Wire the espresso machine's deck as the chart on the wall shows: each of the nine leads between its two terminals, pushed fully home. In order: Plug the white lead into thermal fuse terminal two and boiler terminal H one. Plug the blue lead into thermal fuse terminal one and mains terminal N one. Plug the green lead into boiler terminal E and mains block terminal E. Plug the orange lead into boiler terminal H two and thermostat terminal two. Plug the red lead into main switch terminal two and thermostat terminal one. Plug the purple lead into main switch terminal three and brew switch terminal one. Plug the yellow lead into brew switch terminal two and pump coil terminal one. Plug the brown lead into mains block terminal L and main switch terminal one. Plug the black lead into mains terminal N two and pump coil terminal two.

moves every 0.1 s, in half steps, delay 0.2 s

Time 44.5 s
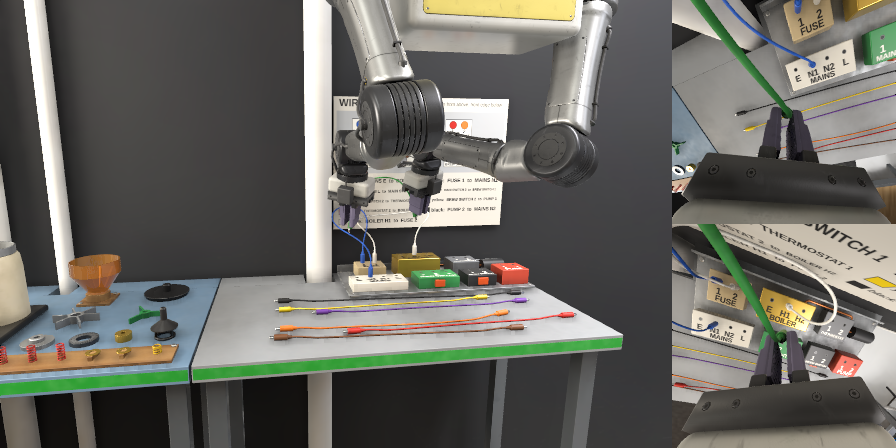C510 R554544532492595530580488559011e604504450 L508546499498595530593512465010e522491405

R486580477511512520500 L521600494518486483500
R492574500507508513500 L511584504512490489500
R495564522 L503564518
R493536542 L496538534501500498500
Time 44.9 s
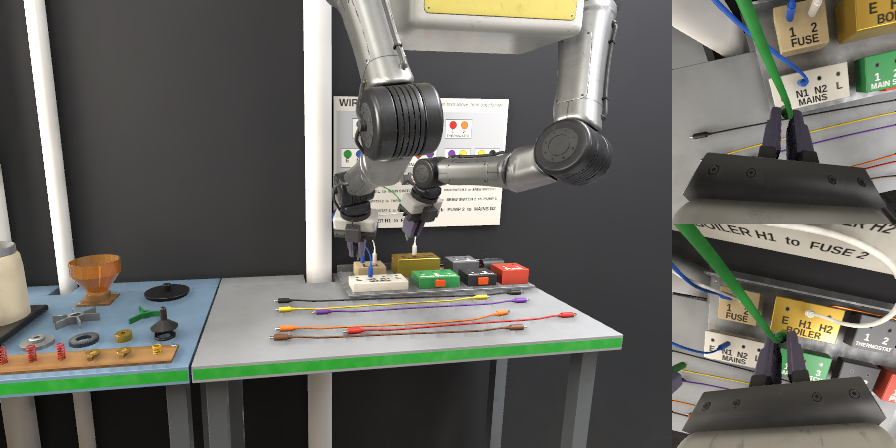C510 R549562528478589541588499548011e606503446 L514568500509589545598501479010e520493407

R494512546 L493516542
R495500530 L495504530500500500500
hold
hold
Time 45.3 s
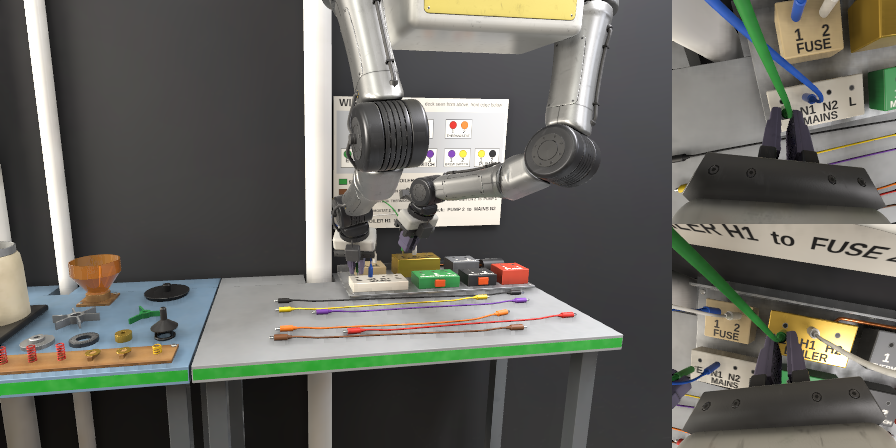C510 R547568537478588542588500547011e604505454 L513575507510588546598500480010e518497414

hold
hold
hold
hold
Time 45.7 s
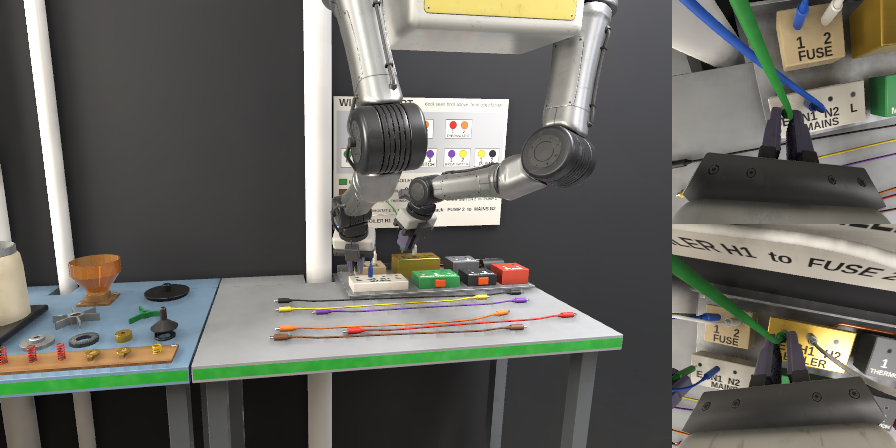C510 R547568537478588542588500547011e604505454 L513575507509588546598500480010e518497414

R500506500 L500504500
R499510502 L502510501
R500512500 L500512500
R501514498 L501512498
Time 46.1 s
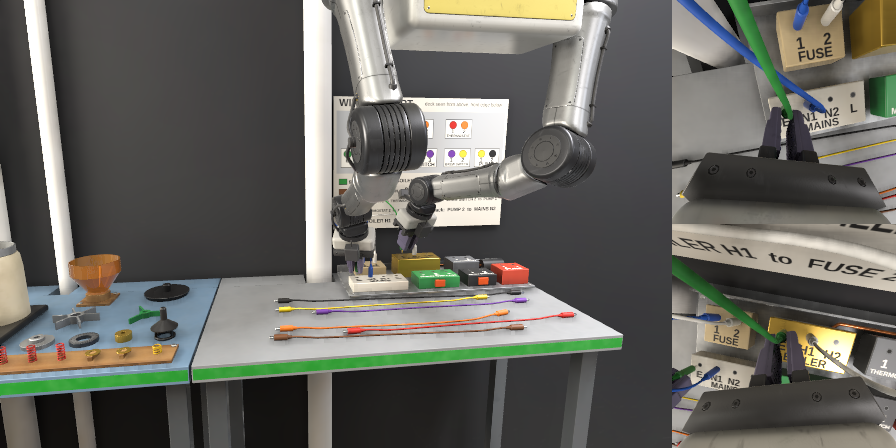C510 R547568537478588542588500547011e604505454 L513575507509588546598500480010e518497414

R501516496 L499514496
R504520495 L500516494
R504522493 L500518492
R504524493 L500518492
